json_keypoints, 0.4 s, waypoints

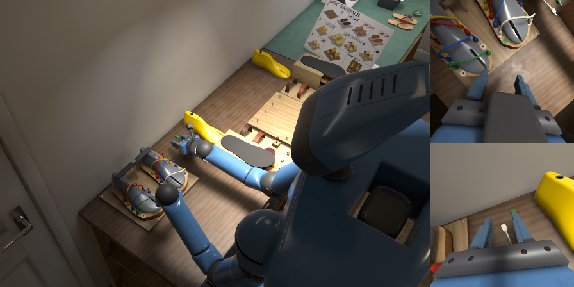R 777 -253 869, 85 -21 -49, -24 -97 0, 44. L 557 47 935, 32 -35 -88, -74 -67 0, 60. Base. Camera -119 680 2285, 40 -54 -75, -80 -60 0
{"right": {"points": [674.6, -228.8, 927.3, 784.1, -222.5, 869.2, 769.0, -284.3, 868.9]}, "left": {"points": [518.7, 89.3, 1040.8, 526.9, 20.1, 935.3, 586.2, 73.5, 935.1]}, "base": [0.0, 0.0, 0.000]}

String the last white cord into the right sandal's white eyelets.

{"right": {"points": [679.3, -230.3, 896.6, 786.9, -233.3, 838.9, 776.1, -277.5, 838.9]}, "left": {"points": [519.0, 89.6, 1040.8, 527.1, 20.4, 935.3, 586.5, 73.7, 935.0]}, "base": [0.1, -0.1, -0.001]}
